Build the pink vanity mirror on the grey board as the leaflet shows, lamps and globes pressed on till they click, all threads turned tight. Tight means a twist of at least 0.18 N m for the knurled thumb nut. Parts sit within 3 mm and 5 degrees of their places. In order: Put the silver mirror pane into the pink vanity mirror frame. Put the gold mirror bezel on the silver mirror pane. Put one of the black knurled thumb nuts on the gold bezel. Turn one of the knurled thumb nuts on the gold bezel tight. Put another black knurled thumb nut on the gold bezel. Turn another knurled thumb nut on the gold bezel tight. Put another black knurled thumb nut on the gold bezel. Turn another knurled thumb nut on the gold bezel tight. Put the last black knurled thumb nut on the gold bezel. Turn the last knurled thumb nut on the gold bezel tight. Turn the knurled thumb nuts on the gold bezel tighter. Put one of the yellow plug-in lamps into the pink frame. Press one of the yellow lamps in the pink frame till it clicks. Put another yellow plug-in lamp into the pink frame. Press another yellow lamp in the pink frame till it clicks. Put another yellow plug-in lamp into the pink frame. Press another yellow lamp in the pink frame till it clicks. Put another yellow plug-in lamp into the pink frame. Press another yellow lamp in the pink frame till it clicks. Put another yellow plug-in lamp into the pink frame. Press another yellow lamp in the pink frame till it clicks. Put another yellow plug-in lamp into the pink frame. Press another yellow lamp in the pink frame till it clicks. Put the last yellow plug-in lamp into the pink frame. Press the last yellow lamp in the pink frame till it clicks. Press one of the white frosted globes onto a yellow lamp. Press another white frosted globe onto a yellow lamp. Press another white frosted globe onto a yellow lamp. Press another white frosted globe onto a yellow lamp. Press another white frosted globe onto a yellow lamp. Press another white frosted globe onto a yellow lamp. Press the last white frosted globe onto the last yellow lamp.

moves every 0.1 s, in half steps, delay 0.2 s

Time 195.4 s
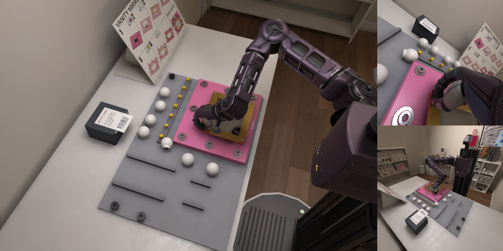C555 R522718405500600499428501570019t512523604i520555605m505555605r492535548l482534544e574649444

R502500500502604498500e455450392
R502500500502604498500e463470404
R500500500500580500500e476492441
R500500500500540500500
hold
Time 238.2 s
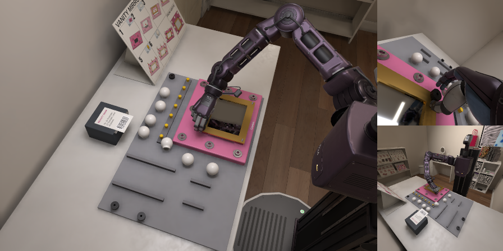C555 R522717405487597478450474418031t512518604i520562605m506562605r492534556l482533550e586639452

Rt503530486i498485495m500487495l501500498
Rt503529487i498483495m500486495r500500498l500500498
R499500494500508500500r500500498l500500498
R499500494500520500500r500500498l500500498
R499500494500530500500t503529486r500500498
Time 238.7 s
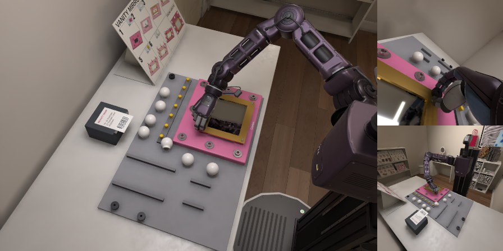C555 R523718406487597478449475418018t514526603i519557605m505557604r492534552l483533547e587641453

R499500494500534500500r500500498l500501498
R499500496500536502500
R499500496500536502500t506530486r500501498
R497502495500536500500
R497502495498536500500
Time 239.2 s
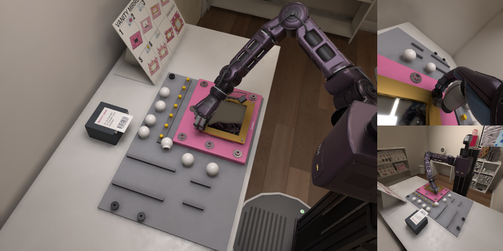C555 R523718405482597482431475432018t510525603i520555605m505556604r492534549l482534544e591641455

R496500497500530500500t511530486m499485494r500501499l500501499
R496500499500518500500
hold
Rt513530485r499501499
hold
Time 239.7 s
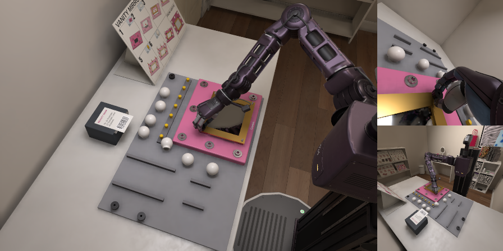C555 R523718405478597487417475451017t507526603i520554604m505557604r492535548l482534543e593643457

R496502497500508500500
R496502497500524502500
R496500497500528502500t513531485m499485493
R496500497500518500500
hold
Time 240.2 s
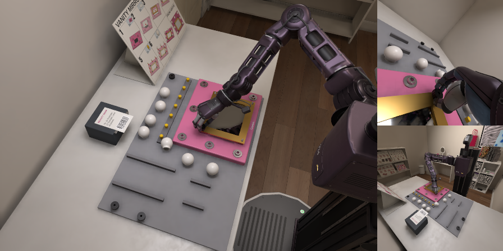C555 R523718405477597489413474458017t508525603i520554605m505557604r491536547l482535543e594644458

hold
R496500499498490500500t512526489i498488496m500488495
R494498499498476500500t505510498i499495499m500495499e502498500
R494498499500470500500t499499500i500501500m500501500
R496500497500470502500t499498500i500503500m500504500
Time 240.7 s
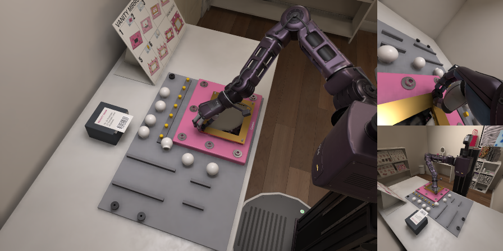C555 R523718405477597490411475461018t509525603i520555605m504556604r491536547l482535543e594645458

R496502497500470502500t499497499i500505500m500506500
R496498499500472500500t500494500i500507500m501507500r500500502l500499503
R498480500500482500500t502493501i500504501m501502501r500498505
R498458500i500502500m501500501r500499503l500498505
R500448498t502498501r500498505
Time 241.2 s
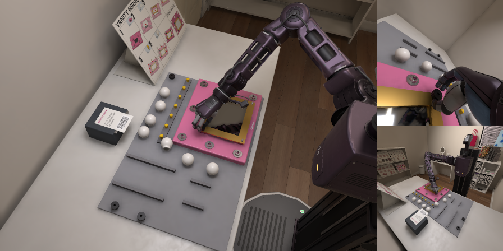C555 R523718405480597484425474439028t510520603i520560605m504561604r491536547l482535543e592641456

R503452496t501501500r500499504l501499503e512462492
R501472496e507480495
R500490500m500501500l501500501e502494498
Rr500500501l500500501
hold
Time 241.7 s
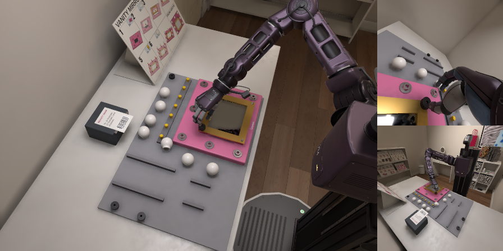C555 R522708405480597483427474436033t512516604i520562605m505562605r491534554l482533549e593632454

B500500501
B500500508
B500501522
B499502538
R499500496 B499502552
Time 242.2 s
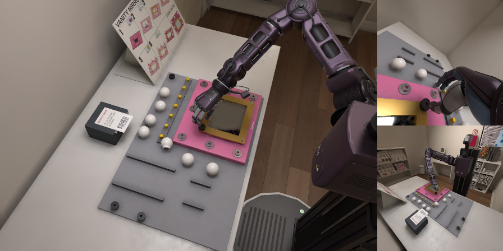C555 R521707403481597482428474435033t512516604i520562605m505562605r491534555l482532550e592632453

B499502562
B499503569
B499503570
B499503570
B499503564
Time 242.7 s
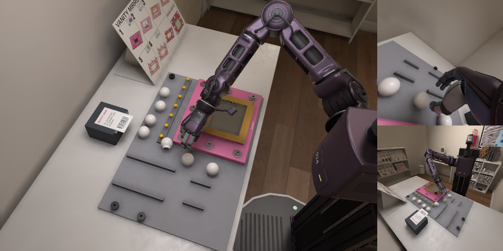C555 R511707377485597479444474421033t512516604i520562605m505562605r491534555l482532550e572632443

B499503555
B499502543
B500501529
B500500513
hold
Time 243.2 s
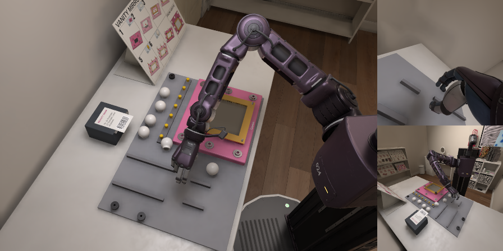C555 R507707352489597476460474412033t512516604i520562605m505562605r491534555l482532550e552632426

hold
hold
hold
hold
R502490498e500492502
R502474498e500476502
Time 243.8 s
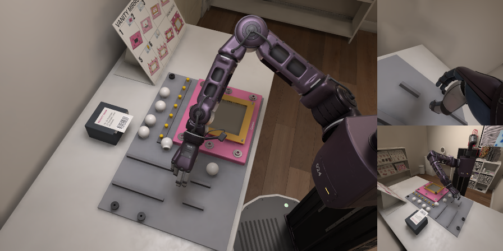C555 R507707349490597476462474411033t512516604i520562605m505562605r491534555l482532550e550632424

R502462498e500464500
R500460498e500462500
R500468498e500470500
hold
hold
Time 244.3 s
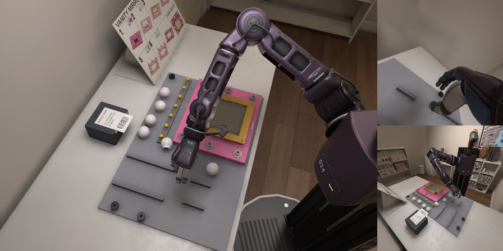C555 R507700349490597476462474411033t512516604i520562605m505562605r491534555l482532550e550625424

hold
hold
R502498498
R502496498
R502488498e502488502
R502472498e500474502
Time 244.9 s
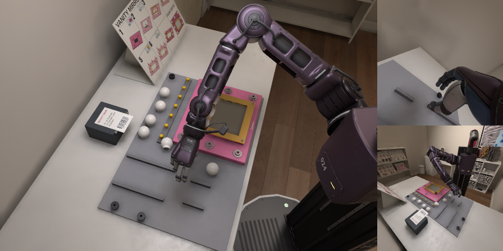C555 R507699349490597476462474411033t512516604i520562605m505562605r491534555l482532550e550623424

R502460498e500462502
R502460498e500460500
R502470498e500470500
R500484498
hold
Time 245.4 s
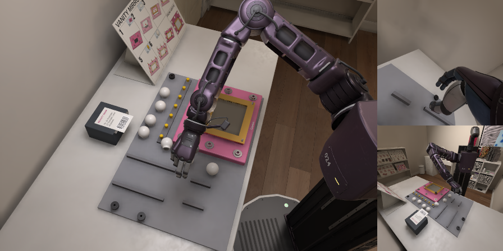C555 R507692349490597476462474411033t512516604i520562605m505562605r491534555l482532550e550616424

hold
hold
hold
R502494498e500496502
R502480498e500482502
R502464498e502466502
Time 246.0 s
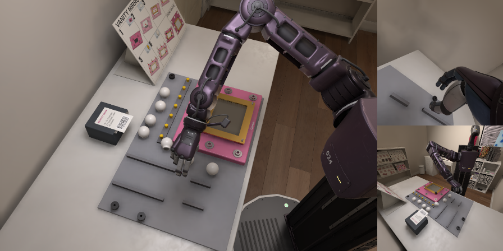C555 R507690349490597476462474411033t512516604i520562605m505562605r491534555l482532550e550614424

R502456498e502458500
R502460498e500460500
R502470498e500472502
hold
hold
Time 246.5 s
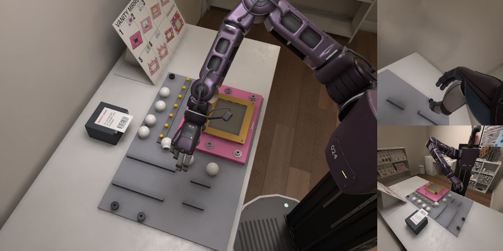C555 R507681349490597476462474411033t512516604i520562605m505562605r491534555l482532550e550606424

hold
hold
R501498496496500499500
R500496498491500496500
R502496502487500494500
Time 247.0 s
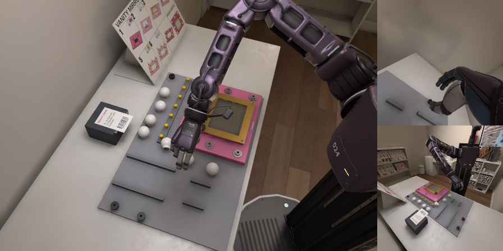C555 R507680349490596476462474411033t512516604i520562605m505562605r491534555l482532550e550604424

R502496502483500493500
R502498500485500493500
R500498500489500496500
hold
hold
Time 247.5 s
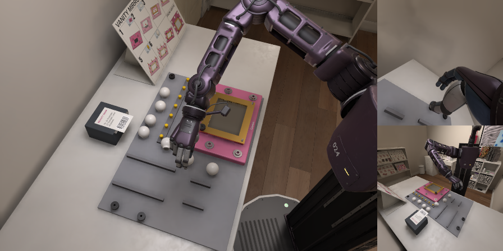C555 R507679350495593464461465415033t512516604i520562605m505562605r491534555l482532550e551610429

hold
hold
hold
R503498496
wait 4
Re503512507
Re506522513
R500500498e506524513
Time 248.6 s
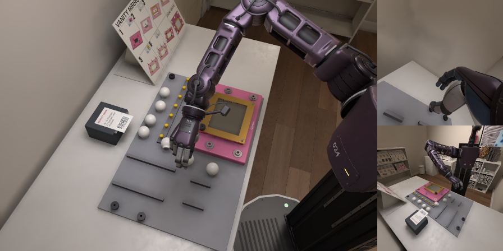C555 R507679349496593463461464415033t512516604i520562605m505562605r491534555l482532550e551612430

Re506524513
Re508522514
Re508526514
Re508530514
R502498498e506532511
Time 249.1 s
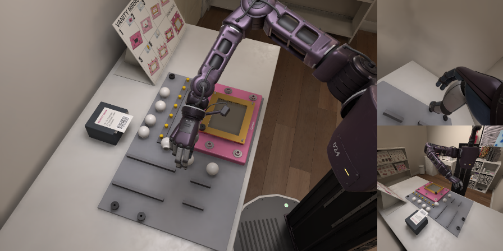C555 R507679349495593463460464415033t512516604i520562605m505562605r491534555l482532550e553618432

Re510536514
Re508542512
hold
hold
hold
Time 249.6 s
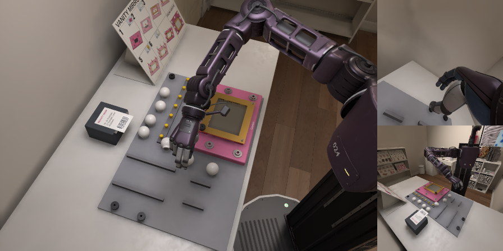C555 R507679349496593463461464415033t512516604i520562605m505562605r491534555l482532550e555626435

hold
hold
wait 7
R500502512500508498500i500501500
R499506528501518496500
R497508546501526494500e517442509
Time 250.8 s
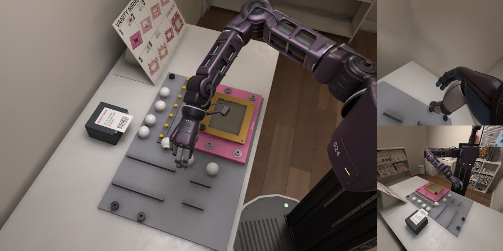C555 R507679349496593463461464415033t512516604i520562605m505562605r491534555l482532550e555627436

R496510554501530494500e511406496
R496508546503528496500
R495510538503524496500
R496508530503518496500
R498504520501512496500
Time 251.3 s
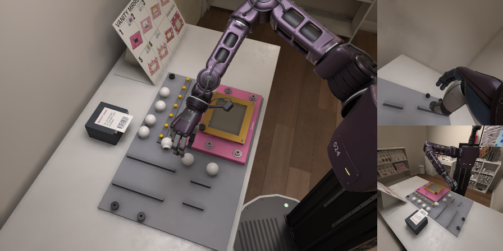C555 R506681361491593464441466427034t512516604i520563605m505562605r491534555l482532550e558615437

R499502518500512498500
R498504520500514498500
R497508536503522496500
R496512554503530493500e539520534
R497514562501534492500e546540537
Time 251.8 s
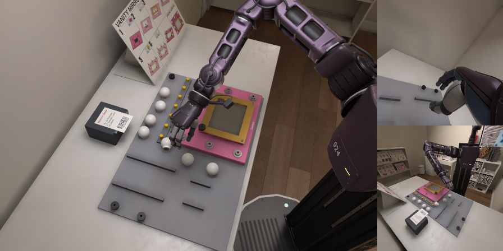C555 R505683367489593466431468435034t512516604i520563605m505562605r491534555l482532550e561614439

R497512573502542490500e559546544
R497508573502542490500e556542539
R496514566502538490500e546542529
R492514564503536493500e540534524
R492514564503538493500e535530519
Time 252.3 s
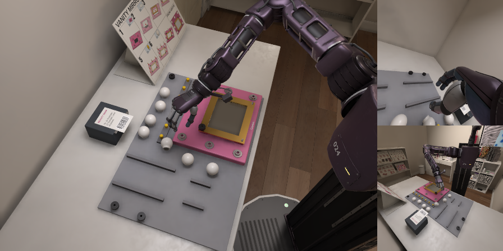C555 R503686384486595471412475461034t512516604i520563605m505562605r491534555l482533550e572621448

R492514564501538492500
R492512564501538492500
R492512564503538494500
R492514564503538494500
R492514564503538493500
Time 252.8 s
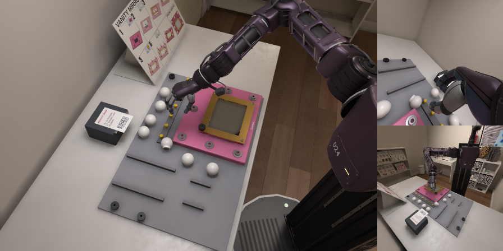C555 R501690402484596478402482493034t512516604i520563605m505562605r491534555l482533550e580628452

R492512564501538492500
R492512564501538492500
R492514564503538493500
R492514564503536493500
R492512564503536493500
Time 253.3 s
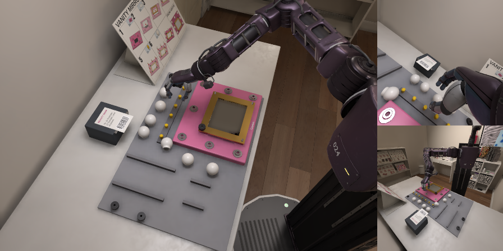C555 R499694420484598485404489527034t512516604i520563605m505562605r491534555l482533550e583629453

R492512564503538493500
R492512564503538493500
R492514564501538492500
R492514564501538492500
R492512564503538493500
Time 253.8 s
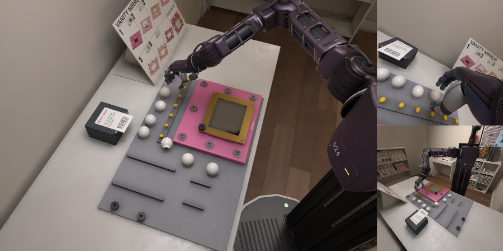C555 R497698438487599492418495558034t512516604i520563605m505562605r491534555l482533550e580630452

R492512564503536493500
R492512564503536493500
R492512564503538493500
R490512563503538494500
R492512564503538494500
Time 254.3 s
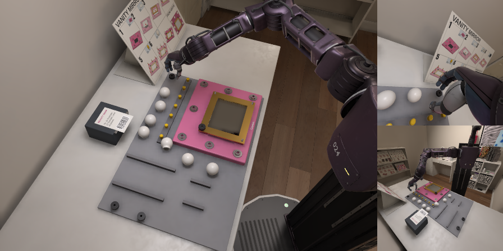C555 R495702456493600496442499582034t512516604i520563605m505562605r491534555l482532550e574630449

R493510562503536493500
R493512562501536492500
R493510550501528494500
R495506536503522496500
R499500518
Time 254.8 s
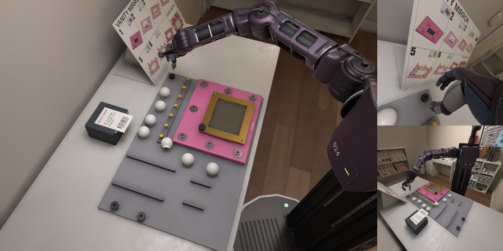C555 R493705473498600499473501596034t512516604i520563605m505562605r491534555l482533550e563633443

R501498504502504500500
hold
hold
R502500498
R502508498
R502522498e496522497
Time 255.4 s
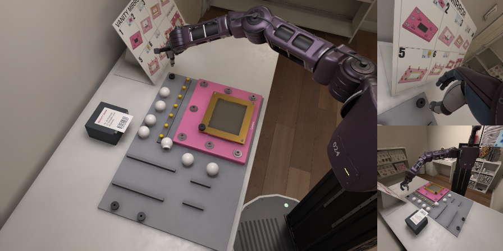C555 R492706476499600500480500598034t512516604i520563605m505562605r491534555l482532550e559635439

R500536498e496538497
R500544498e498548498
R500540498e498542498
R503526496e502532502
R503508496
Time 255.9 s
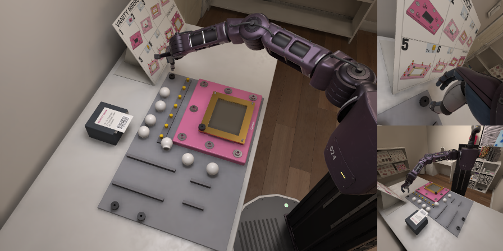C555 R492713477499600500480500598034t512516604i520563605m505562605r491534555l482533550e558642438

hold
hold
hold
hold
R505514497
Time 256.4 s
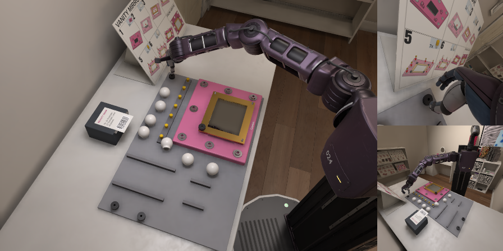C555 R492717476499600500480500598034t512516604i520563605m505562605r491534555l482533550e559646439

R505528497
R505538497
R505542495
R505540497
R503532496
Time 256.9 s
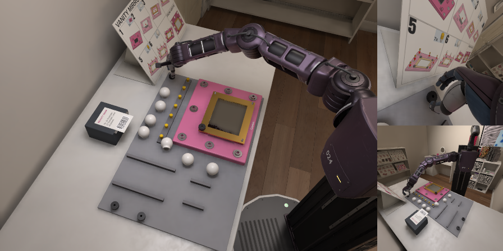C555 R492722476499600500480500598034t512516604i520563605m505562605r491534555l482533550e558649438

R502516498
hold
Rt501500500
Rt501504500i500496500m500495500
hold
Rt500504500i500496500
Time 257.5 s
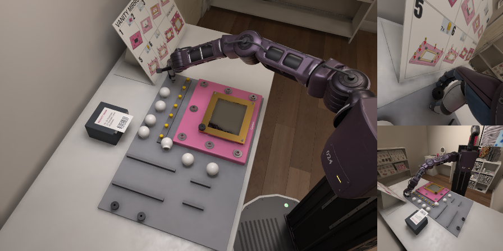C555 R493729476499600500480500598034t512516604i520563605m505562605r491534555l482533550e556653435

R501500496t500504500i500496500m500495500
Ri500496500m500495500
Rt500503500i500496500m500495500
Rt500501500i500498500m500494499
Rt500499500i499501500
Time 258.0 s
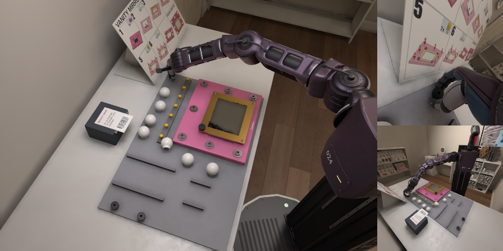C555 R493729476499600500480500598023t513521604i520556605m505558606r491534555l482533550e556653435

Rm500497500
Rt500505499i499497499m500498499
Rt501510498i500495499m500496499r500500498l501501498
Rt501514497i500493499m500495498
Rt501512497m500494498r500500497
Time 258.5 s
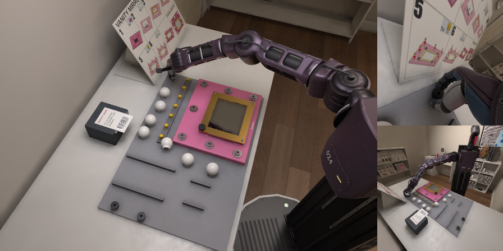C555 R493729476499600500480500598022t513521604i520556605m505556605r491534555l482533550e556653435

Rl501500498
Rr500500498
Rr500500498l500500498
hold
R502498498r500500498l500500498
R502482498
R500462498r500501498l500501498
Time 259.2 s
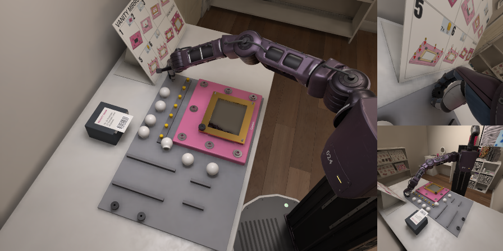C555 R493729476499600500480500598020t513523604i520555605m505556605r491534551l482533546e556653435

R502452498
R503454496
R502472498r500501498l500501499
hold
R502498498
